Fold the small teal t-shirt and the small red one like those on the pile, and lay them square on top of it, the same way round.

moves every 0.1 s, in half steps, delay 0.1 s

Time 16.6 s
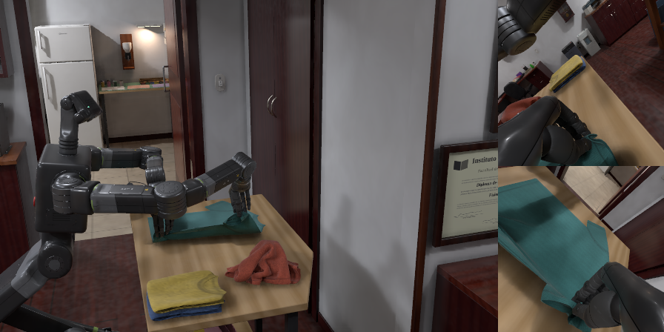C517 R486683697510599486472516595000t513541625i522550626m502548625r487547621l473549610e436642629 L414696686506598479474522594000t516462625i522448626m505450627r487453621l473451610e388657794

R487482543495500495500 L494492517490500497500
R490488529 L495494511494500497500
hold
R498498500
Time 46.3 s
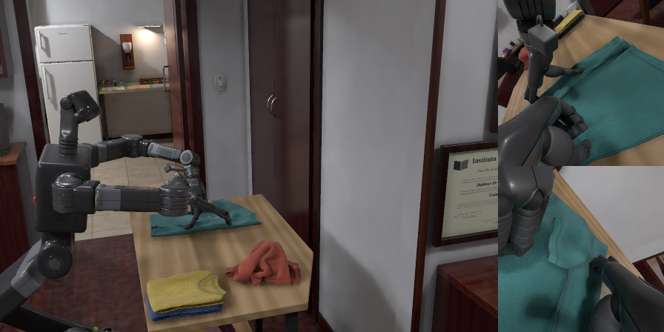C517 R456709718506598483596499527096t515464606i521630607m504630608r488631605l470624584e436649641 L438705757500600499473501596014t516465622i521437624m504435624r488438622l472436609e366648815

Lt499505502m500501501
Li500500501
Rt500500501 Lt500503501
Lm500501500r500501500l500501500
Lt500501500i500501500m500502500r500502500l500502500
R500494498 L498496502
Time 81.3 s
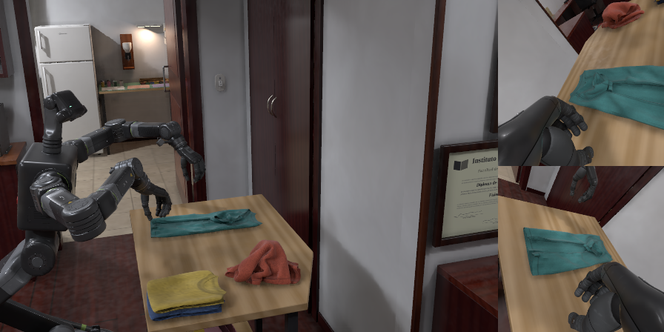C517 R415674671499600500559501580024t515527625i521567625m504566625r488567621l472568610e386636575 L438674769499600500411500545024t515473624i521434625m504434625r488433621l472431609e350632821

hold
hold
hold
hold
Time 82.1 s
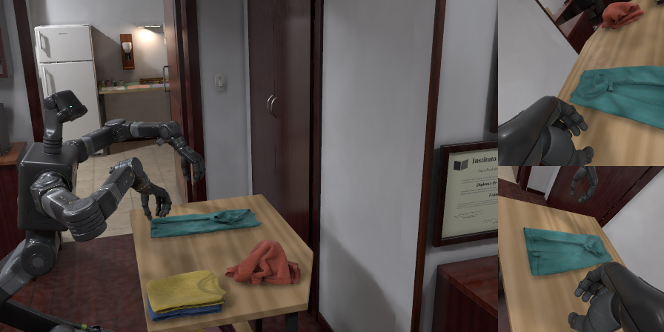C517 R414674673500600501561500579025t515527625i521567625m504567625r488567621l472569610e388636576 L435674767500600499410500544025t515473624i521433625m504433625r488433621l472431609e348632822

R491522561506518501500 L422522442492486497500i500499500
R491520561508520499500 L422522442492486497500
R491520561508520499500 L424522442492486499500
R491520559508520499500 L426520443492488499500e487502505
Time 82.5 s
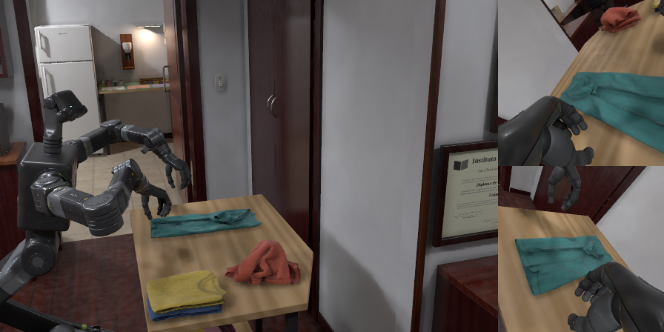C517 R412679686500600506572496570027t515525625i521568625m504567625r488569621l472570610e399637586 L419679755503600494406504534027t515474624i521433625m504432625r488431621l472430609e342634825

R489522555508520501500 L428522445492488499500
R488524551508518501500 L434524448494486497500
R486528545506512501500e536514555 L445528453496490500500
R487530537502506498500 L455530456
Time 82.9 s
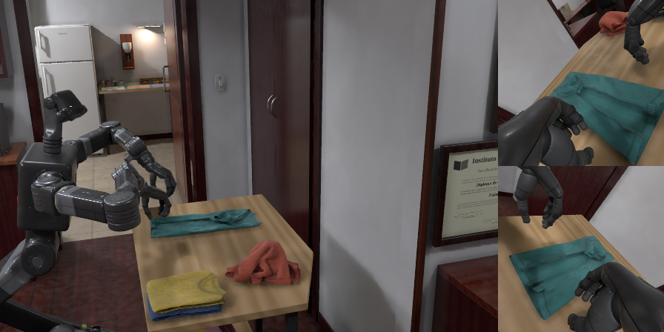C517 R410684697500599511579494560027t515525625i521568625m504567625r488569621l472570610e408640599 L406684744505599491404507526027t515474624i521433625m504432625r488431621l472430609e342636825

R487532527 L468534462498498500500
R485536520500502500500 L476536465
R486536516 L481536472
R486534512 L485534476
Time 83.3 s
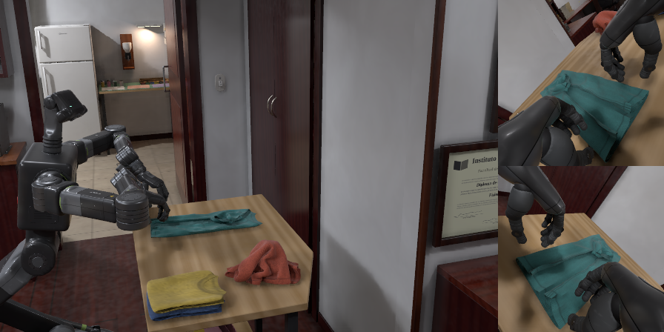C517 R407692702500599511580493559027t515525625i521568625m504567625r488569621l472570610e412645606 L401692737505599490403508525027t515474624i521433625m504432625r488431621l472430609e348640823

R491530509 L488532482
R493528505 L493528489e513512494
R496526502 L497526496
R498522500e498512500 L498522498
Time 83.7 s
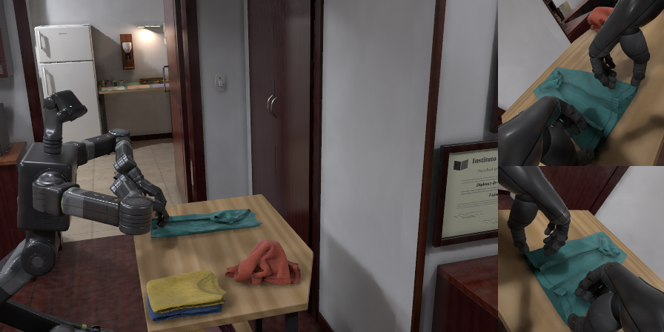C517 R406699703500599511580493559027t515525625i521568625m504567625r488569621l472570610e413650608 L400698734505599490403508525027t515474624i521433625m504432625r488431621l472430609e351644821

R498512500e500502498 L498514500
R498504498
hold
hold
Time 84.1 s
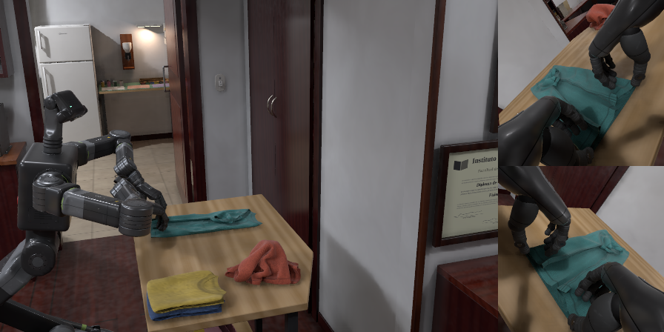C517 R406700703500599511580493559027t515525625i521568625m504567625r488569621l472570610e413650608 L400701734505599490403507525027t515474624i521433625m504432625r488431621l472430609e350645821

R498498500
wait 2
R498504500 L498502498
R500508500 L498508498
R500512500 L498512498
R498512498 L498512500
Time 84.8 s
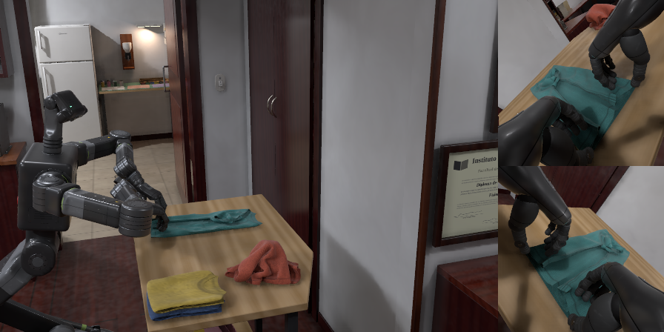C517 R406702703500599511580493559027t515525625i521568625m504567625r488569621l472570610e413651608 L400702734505599490403508525027t515474624i521433625m504432625r488431621l472430609e351646821

R496512498 L498510500
R498510500 L498510500
R498512500 L498512498
R498512500 L498512498
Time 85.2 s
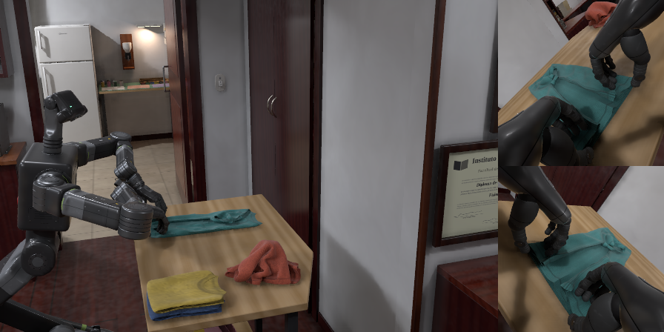C517 R406705703500599511580493559027t515525625i521568625m504567625r488569621l472570610e412653608 L400704734505599490404508525027t515474624i521433625m504432625r488431621l472430609e351648821

hold
Rm500501500 Lr500500501
Rt500501499
Lt501501500i500499500
hold
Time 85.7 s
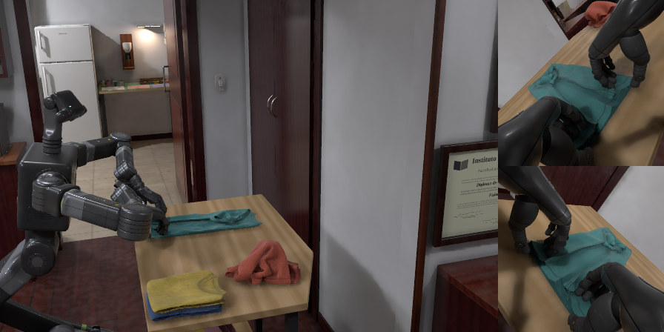C517 R406705703501599511580493559026t515526624i521567625m504567625r488569621l472570610e412654608 L400705734506599490404508525027t515474624i521433625m504432625r488432622l472430609e351648821

Rt500504500i500496500m500496500r500495500l500495500 L500506500t500495500i500504500m500504500r500505500l501505500
R500504500 L500506498t500496500
Ri500496500r500495500l500494500 L502506498t500495500i500504500m500504500r500505500l500505500
R500506500t500503500i500495500m500496500r500495500l500494500 L502506498t500495500i500505500m500504501r500505500l500505500
R500506500t500503500i500495500r500495500l500494500 L502506500t500495500r500505500l500505500
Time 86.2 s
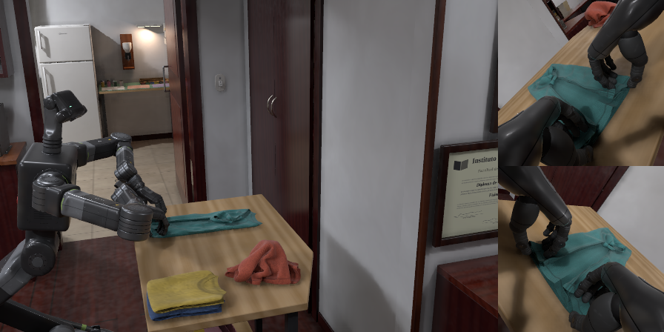C517 R407705704501599511580492559020t515529624i521564625m504564625r488563622l472564610e412654608 L400705734506599490404508525020t515471625i521437625m504436625r488437622l472436609e351648821

R500506500t500503500i500495500m500496500r500495500l500494500 L502506500t500495500i500505500m500504501r500505500l500505500
R500506500t500504501i500494500m500496501r500495500l500494499 L500506500t500495500i500505500m500504501r500505500l500505500
R500506500i500496500m500496501r500495500l500494499 L500506500t500495500i500505500m500504501r500505500l500505500
R500506500t500505500i500500499m500495500r500495500l501494500 L500506500t500494500i500506500m500499501r500506500l500505500
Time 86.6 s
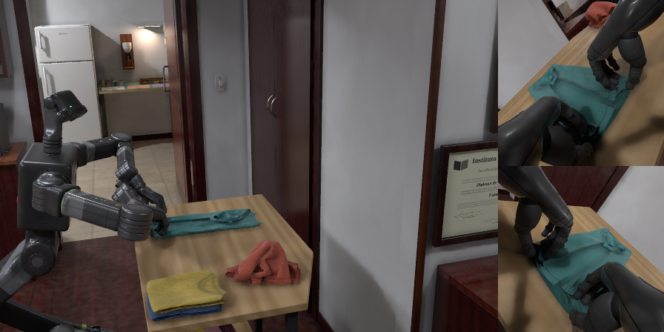C517 R407705704501599512580492559012t515533625i521560626m504559625r488557622l472556609e412654609 L401705734506599490404509525009t515466625i521442626m504441625r488443622l472442609e352648820

R500508500t500507499m500494499r500495500l501495500 L500506498t500494499i500506499m500498500r500506500l500505500
R500508500t500507499i500501500m500494500r500495500l501495500 Lt500493499i500507499r500506499l500505500
Rt500506500i500502501m500498501r500495500l500497500 Lt499492499i500507499r500506499l500505500
Rt499505500m500501500r500495500 L498506500t500494499i499502499r500502500l500502500
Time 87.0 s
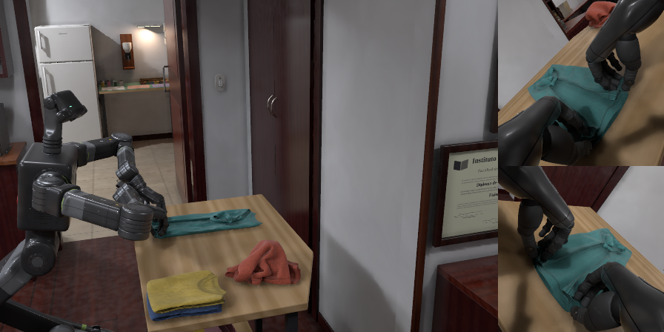C517 R408705705501599511580492559003t516539625i521559625m504554625r488551622l473550609e412654609 L402705734506599490404508525004t515463625i522446626m504441624r488450622l472449609e352648820

Rt499506500 Lt501481493i499510496m500504499r500499500l501499500
Rt499507499 Lt503467484i498518491m500509497r500499500l501499500
Rt500509496i500497499m501498499r500505500l500505500 Lt506457475i498523488m501511496
Rt502523489i500489496m501493497 Lt506458476
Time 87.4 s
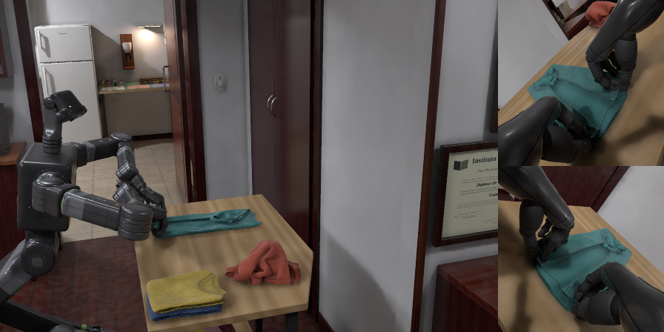C517 R408705705501599511580492559000t515543625i521560625m504556625r488547622l472549609e412654609 L402705733506599489404508525000t514460625i521447626m504445623r488451621l473449609e352648820

Rt504535480i499482493m501489496
Rt505537478i499480492m501488495 Lm500507497
Rt505536478 Li498526487r500501500
hold
hold
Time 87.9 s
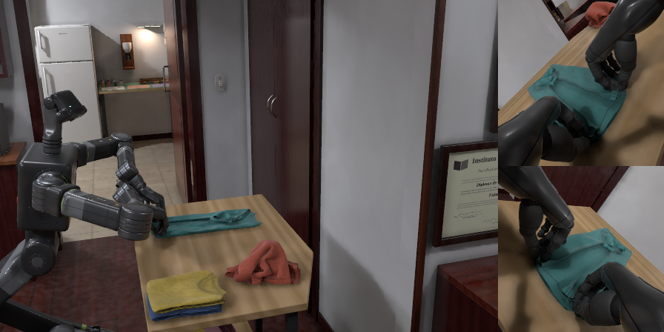C517 R408705705501599511580492559000t516545624i521558625m505556625r488552622l472554609e412654609 L402705733506599489404508525000t514458624i521446627m504446624r487451622l473449609e352648820

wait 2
R502482498500500504500 L504484502502500504500
R506460499499500506500 L508460503501500506500
R512448501500500504500e504456498 L514448504499500506500l500501500
R514448502498500504500 L514448502499500506500t507467480i497525488
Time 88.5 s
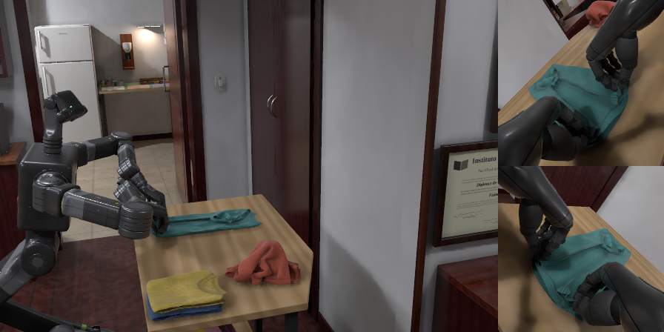C517 R409700705498599511581495559000t516545624i521558625m505556625r488552622l472554609e413649608 L403700734503599490403505525000t513453622i522447626m504445624r487452622l473449609e352644820

R514450502497500506500 L516450502500500504500e504460497
R518452504499500506500 L518452502500500504500
R522452503500500504500 L522452505499500506500
R524454503500500504500 L522454505499500506500m500509496
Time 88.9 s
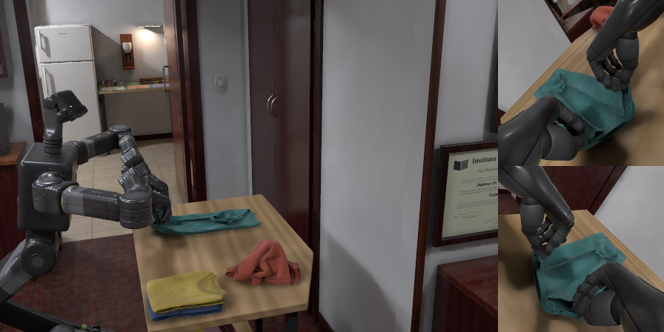C517 R412690705495599510581498559000t516545624i521558625m505556625r488552622l472554609e413642608 L407690735499599489403502525000t514452622i522448626m504445624r487452622l473450609e353636820

R526456503499500506500 L526456505500500504500
R526460505 L524460503500500504500t507467480
R516474502500500502500 L516474502i497525488r500501500
hold
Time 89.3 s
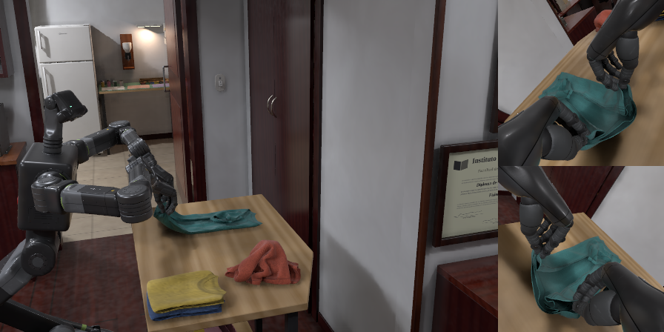C517 R418682706492599509581501559000t516545624i521558625m505556625r488552622l472554609e413637608 L412682736496599488403499525000t513452622i522447626m503445624r487452622l473450609e354633819

R498498500
R498498500
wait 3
R500500498 L498500498
hold
hold
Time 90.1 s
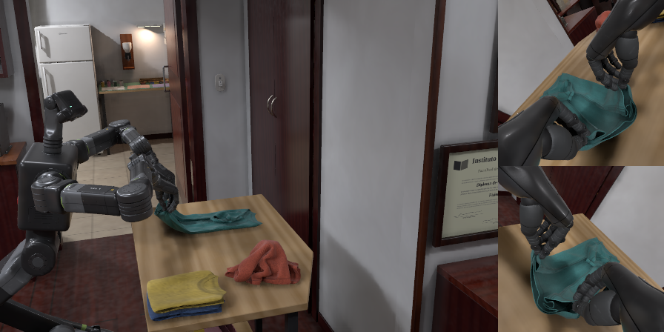C517 R418682706492599509581501559000t516545624i521558625m505556625r488552622l472554609e413638608 L412681736496599488403499525000t513452622i522447626m503445624r487453622l473450609e354633819

hold
hold
R498498498
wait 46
R500496500 L502496500
R512482501498500502500 L512482501500498502500
R526468505498500504500 L524468503500498504500
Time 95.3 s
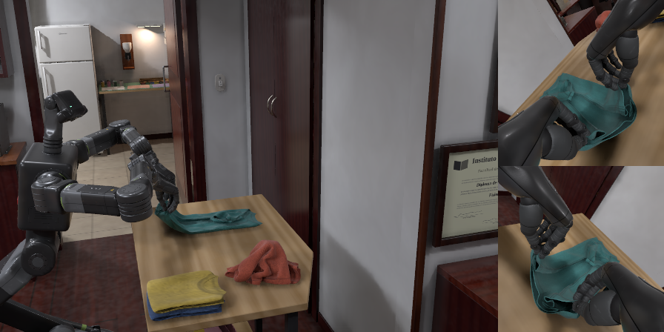C517 R419680706491599509581502559000t516546624i521558625m505556625r488552622l472554609e413637608 L413680736495599488403498525000t513452622i522447626m503445624r487453622l473450609e355632818

R534462506499500506500 L534460506500500504500
R535462506499500506500 L535462506501500506500
R535464506500500504500 L535464506e516476484
R537466507500500504500 L537466507500500504500t507466480
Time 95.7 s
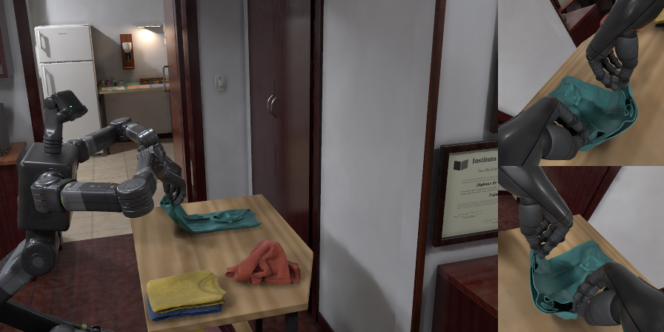C517 R427673708487599508581506559000t516546624i521558625m505556625r488552622l472554609e414634610 L420673737491599489403494524000t513452622i522447626m503445624r487453622l473450609e358628816

R537468507500502504500 L539468507500500504500
R539470507498502504500e504482515 L541470507500500504500
R541472507498500504500 L541472507500500504500l500501500
R541476507500500504500 L539478509500498504500i497526487
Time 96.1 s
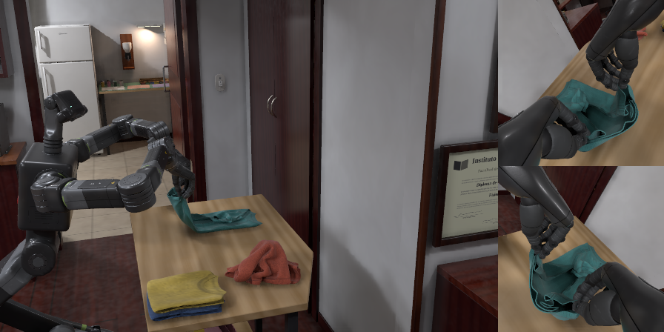C517 R435667709484599506581509558000t516546624i521558625m505556625r488552622l472554609e414630614 L429667739488598488403491525000t513451623i522447626m503445624r487453622l473450609e362626812

R524486505 L524486505
R508494501
L498496498
hold
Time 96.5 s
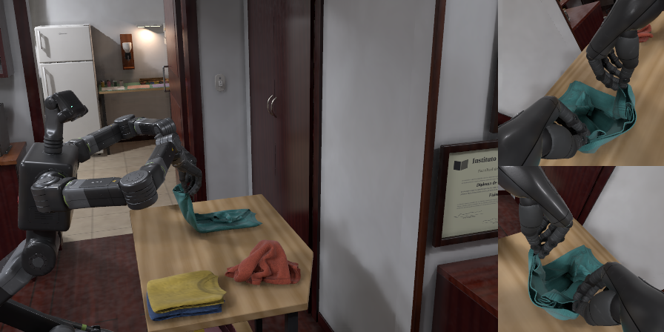C517 R439666710483598506581510558000t516546624i521558625m505556625r488552622l472554609e415630615 L432666740487598488403490524000t513451623i522447626m503445624r487453622l473451609e363625811

L498498500500500500500
hold
B504500500
B514500500
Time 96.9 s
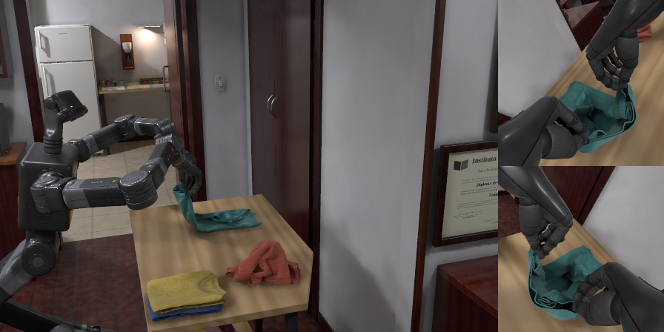C517 R439665710483598507581510558000t516546624i521558625m505556625r488552622l472554609e416630615 L433665740487598488403490524000t513451623i522447626m503445624r487453622l473451609e364626811

B527499500
R506502501 B539498500
B545498499
B544498499
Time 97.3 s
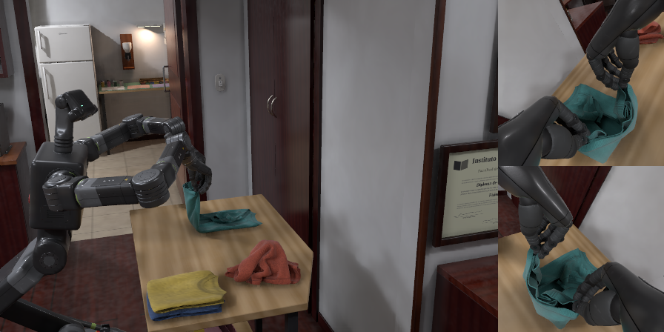C517 R454666713483598507581510558000t516546624i521558625m505556625r488552622l472554609e430630618 L448666743487598488403490524000t513451623i522447626m503445624r487453622l473451609e379626814

B536499500
B524499500
hold
hold
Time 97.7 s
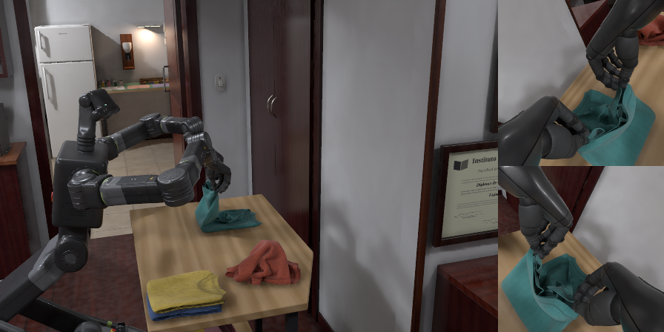C517 R466666715483598507581510558000t516546624i521558625m505556625r488552622l472554609e441630620 L459666745486598488404490524000t513451623i522447626m503445624r487453622l473451609e389625816

hold
hold
hold
hold
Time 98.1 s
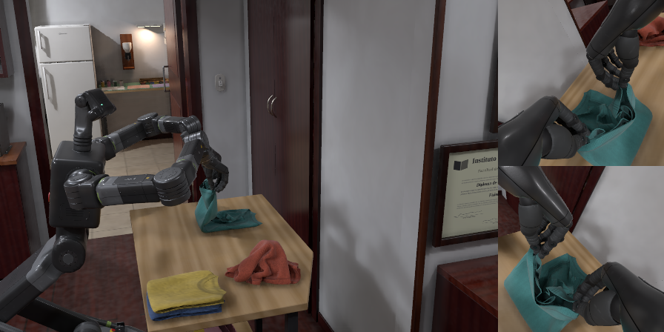C517 R464666715483598507581510558000t516546624i521558625m505556625r488552622l472554609e440630620 L458666745487598488403490524000t513451623i522447626m503445624r487453622l473451609e389626816

hold
hold
hold
hold
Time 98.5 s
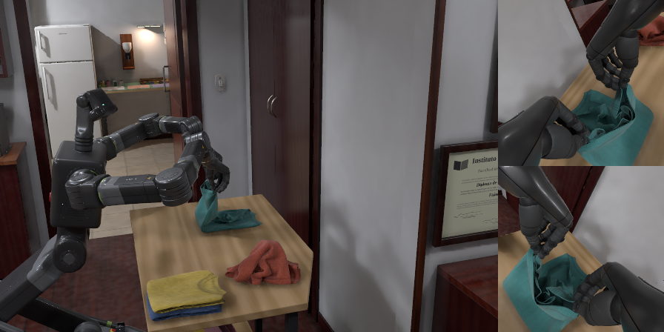C517 R464665715483598507581510558000t516546624i521558625m505556625r488552622l472554609e440630620 L458665745487598488403490524000t513451623i522447626m503445624r487453622l473451609e389625816

R502498500500500502500 L502498500500500502500
R516492504497500512500 L518492502499500512500
R532486506493500521500 L532486506499500522500
R541494507496500520500 L541494507500498520500
